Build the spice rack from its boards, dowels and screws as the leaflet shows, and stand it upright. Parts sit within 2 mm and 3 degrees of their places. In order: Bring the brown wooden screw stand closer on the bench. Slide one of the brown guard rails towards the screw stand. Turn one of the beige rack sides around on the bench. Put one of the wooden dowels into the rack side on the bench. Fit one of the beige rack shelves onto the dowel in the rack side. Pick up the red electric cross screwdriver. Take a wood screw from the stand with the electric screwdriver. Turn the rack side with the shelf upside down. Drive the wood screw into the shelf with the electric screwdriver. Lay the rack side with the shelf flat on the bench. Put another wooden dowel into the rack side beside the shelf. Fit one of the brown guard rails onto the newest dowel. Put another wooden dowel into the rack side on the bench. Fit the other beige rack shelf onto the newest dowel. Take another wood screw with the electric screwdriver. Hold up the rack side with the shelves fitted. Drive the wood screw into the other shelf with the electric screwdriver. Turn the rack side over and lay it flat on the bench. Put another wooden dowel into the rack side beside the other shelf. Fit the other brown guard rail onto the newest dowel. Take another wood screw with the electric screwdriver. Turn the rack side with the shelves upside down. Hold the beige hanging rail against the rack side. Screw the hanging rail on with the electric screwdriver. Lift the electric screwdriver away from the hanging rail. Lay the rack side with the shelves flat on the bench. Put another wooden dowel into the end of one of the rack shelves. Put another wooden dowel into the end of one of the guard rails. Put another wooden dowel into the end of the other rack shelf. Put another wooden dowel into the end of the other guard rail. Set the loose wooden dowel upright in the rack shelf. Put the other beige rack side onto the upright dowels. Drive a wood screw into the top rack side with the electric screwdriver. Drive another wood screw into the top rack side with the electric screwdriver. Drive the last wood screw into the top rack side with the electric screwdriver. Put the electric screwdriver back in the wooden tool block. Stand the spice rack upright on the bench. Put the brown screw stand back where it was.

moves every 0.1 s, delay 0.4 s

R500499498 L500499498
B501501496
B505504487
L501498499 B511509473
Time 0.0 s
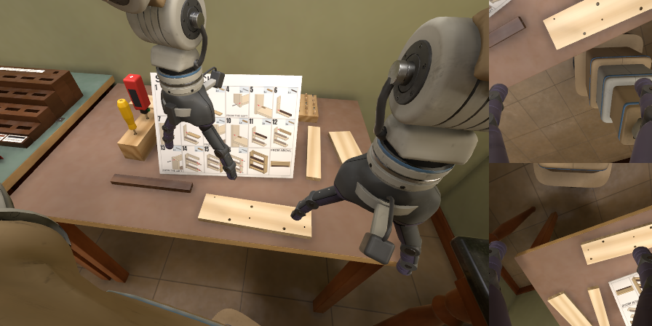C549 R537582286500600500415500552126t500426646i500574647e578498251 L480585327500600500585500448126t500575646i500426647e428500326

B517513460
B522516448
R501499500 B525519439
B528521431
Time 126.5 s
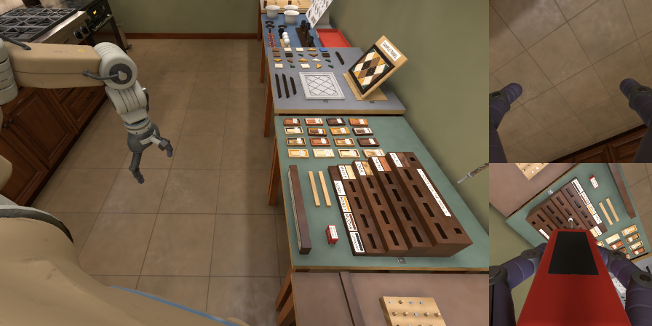C549 R590548304513597522420497560035t500475645i500526646e587485233 L437637368500600500449500414101t500559646i500441647e405543331

B495497466
B494496459
B492496452
B491496444
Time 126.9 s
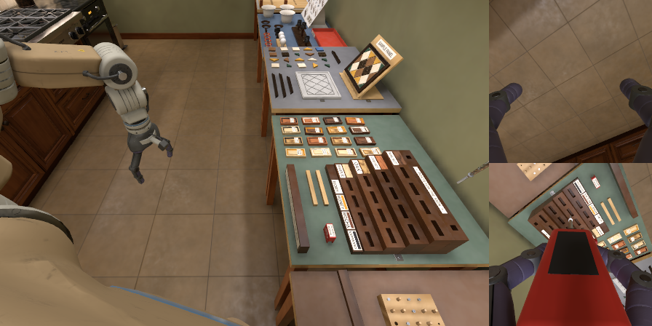C549 R590548304513597522420497560035t500475645i500526646e587485231 L437637367500600500449500414101t500559646i500441647e406543331

B491496438
B490495433
B489494429
B488494424
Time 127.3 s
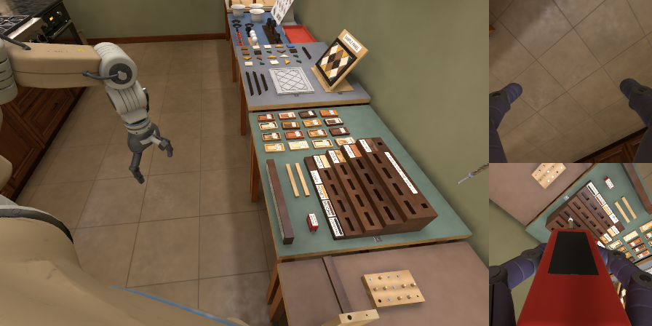C549 R590548304513597522420497560035t500475645i500526646e587485230 L437637367500600500449500414101t500559646i500441647e407543332

B487494420
B487494419
B487494416
B487494416
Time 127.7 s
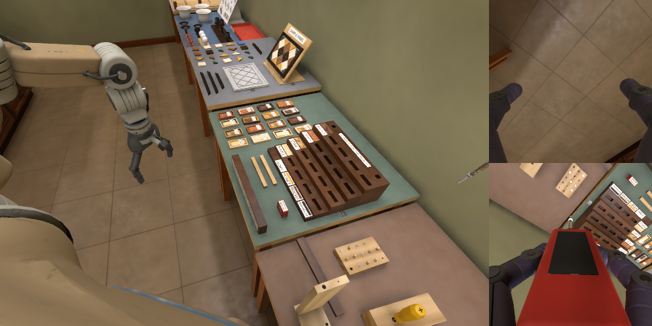C549 R590548304513597522420497560035t500475645i500526646e587485229 L437637367500600500449500414101t500559646i500441647e408543333

R500499498 B487493418
B487493419
B488494422
B488495424
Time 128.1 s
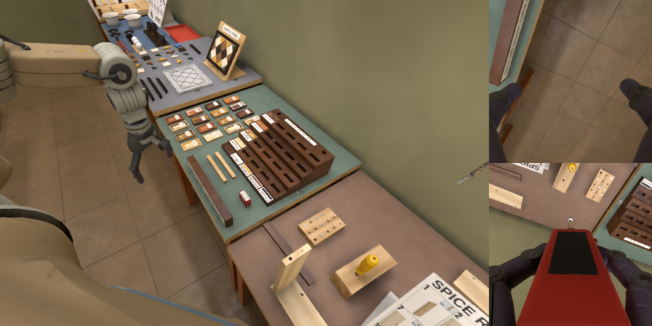C549 R590548304513597522420497560035t500475645i500526646e587485229 L436637368500600500449500414101t500559646i500441647e408543333

B489495428
B490495432
B491495440
B491495446
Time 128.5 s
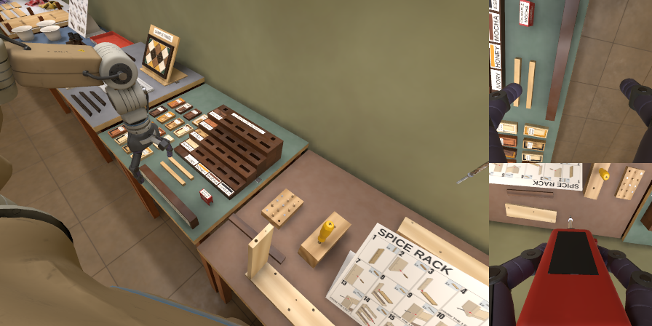C549 R590548304513597522420497560035t500475645i500526646e586485230 L436637368499600500449500414101t500559646i500441647e407543333

B492496452
B494497459
B495498467
B496498476
